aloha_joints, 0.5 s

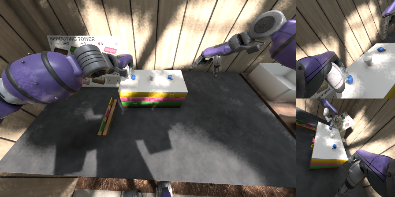R joints 104 78 -71 95 104 -62 -28, 514 -364 188, 0 0 -100, 76 65 0, 70, tips 15 -11 123, 15 105 124, 6 43 75, -10 40 66. L joints 102 35 -78 109 39 -55 56, 574 -23 182, 24 -24 -94, -83 45 -33, 0, tips 21 -44 80, 17 -47 124, 6 -44 74, -10 -40 66. Torso joints 406. Base. Camera 169 -16 480, 61 -13 -78, -21 -98 0
[1.788, 0.610, -1.360, 1.910, 0.678, -0.956, 0.976, 0.00, 0.021, -0.044, 0.080, 0.017, -0.047, 0.124, 0.006, -0.044, 0.074, -0.010, -0.040, 0.066, 1.819, 1.366, -1.234, 1.652, 1.817, -1.090, -0.495, 0.73, 0.015, -0.011, 0.123, 0.015, 0.105, 0.124, 0.006, 0.043, 0.075, -0.010, 0.040, 0.066, 0.406, 0.000, 0.000, 0.000]

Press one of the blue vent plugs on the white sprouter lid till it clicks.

[1.776, 0.610, -1.362, 1.908, 0.665, -0.949, 0.978, 0.00, 0.021, -0.044, 0.080, 0.017, -0.048, 0.125, 0.006, -0.043, 0.075, -0.010, -0.040, 0.066, 1.819, 1.366, -1.234, 1.652, 1.817, -1.090, -0.495, 0.74, 0.015, -0.012, 0.123, 0.015, 0.106, 0.124, 0.007, 0.043, 0.075, -0.010, 0.041, 0.066, 0.406, 0.000, 0.000, 0.000]
